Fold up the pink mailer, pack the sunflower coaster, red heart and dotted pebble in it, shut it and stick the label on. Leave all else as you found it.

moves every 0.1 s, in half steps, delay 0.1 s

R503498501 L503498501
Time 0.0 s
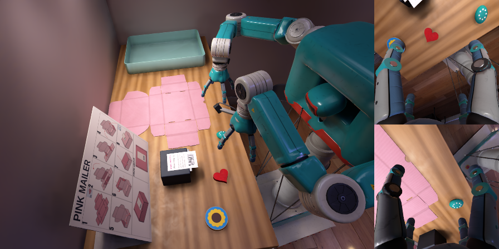C549 R525665441500600499529499404126t500427623i572500623m500572623r428500623e549620509 L533642355500600501472499596126t500573623i573500623m500427623r427500623e567618297

B499500503
B498500509
L503496501 B496500520
R502496499 L502496499 B494500532
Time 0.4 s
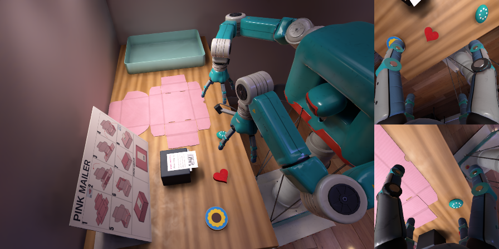C549 R525666439501600499532499405126t500427623i572500623m500572623r428500623e547620508 L535643354500600501470499595126t500573623i573500623m500427623r427500623e570618297

B491501540
B489502548
R500498500 B488503558
L502498499 B487505566
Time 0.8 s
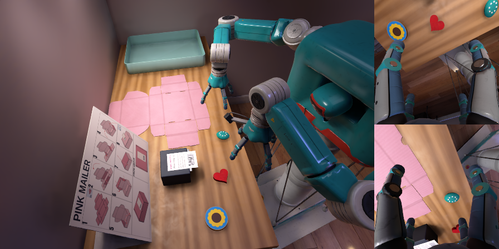C549 R523665428500600499543499410126t500427623i572500623m500572623r428500623e537620499 L544642345500600501458499591126t500573623i573500623m500427623r427500623e585618292

R499498498 B485506575
L502498499 B484507586
R502498499 B483509595
B483511601
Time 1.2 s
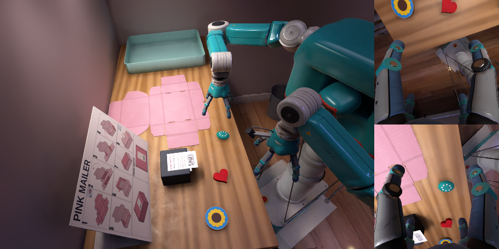C549 R524665410501600500561499420126t500427623i572500623m500572623r428500623e524621484 L561642332500600501440499580126t500573623i573500623m500427623r427500623e609619290

R499498498 B484512607
L500498500 B484514609
R499498498500498500500 B485516608
B485518606
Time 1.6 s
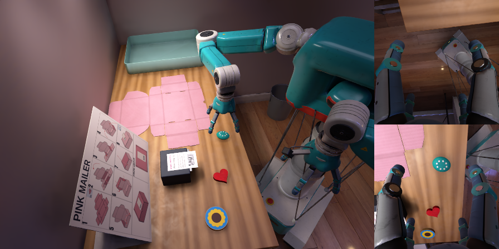C549 R526665391501600500576499435126t500427623i572500623m500572623r428500623e511621461 L579643322500600501425499566126t500573623i573500623m500427623r427500623e638619291

B486520602
B487522597
B487524591
B488526584
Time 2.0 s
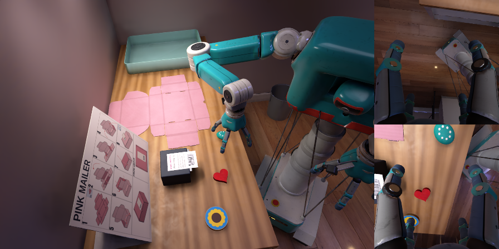C549 R534665370501600500589499454126t500427623i572500623m500572623r428500623e503621437 L600643315500600501412499548126t500573623i573500623m500427623r427500623e663619297

B490528576
R500498500 B491530564
B492531551
R500498504500502500500 B494533539
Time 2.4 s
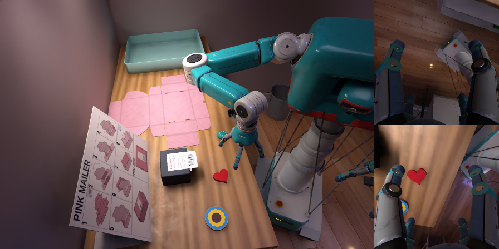C549 R539665359501600500594499465126t500427623i572500623m500572623r428500623e500621419 L612643313500600501407499537126t500573623i573500623m500427623r427500623e678619304

B497534526
R500498500 L499498498 B495536507
B487537489
L496494513 B476535493
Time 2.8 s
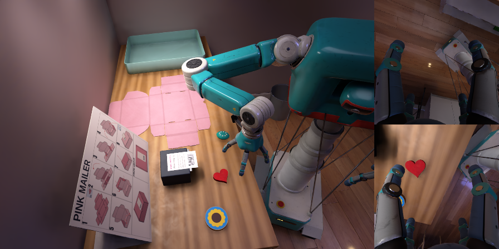C549 R539666361501600501593500464126t500427623i572500623m500572623r428500623e501620422 L611643314500600501407499538126t500573623i573500623m500427623r427500623e678619305

B465532501
B456531492
R500498504 B448529486
B440527481
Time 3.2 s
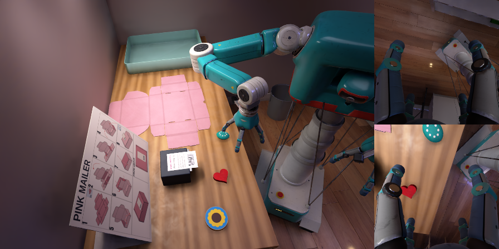C549 R543666386501600500590499456126t500427623i572500623m500572623r428500623e511620450 L611643333500600501411499545126t500573623i573500623m500427623r427500623e677619319

R502496504 B434524477
R502496504 B431522475
L498498501 B430519473
R500498500 B429517470
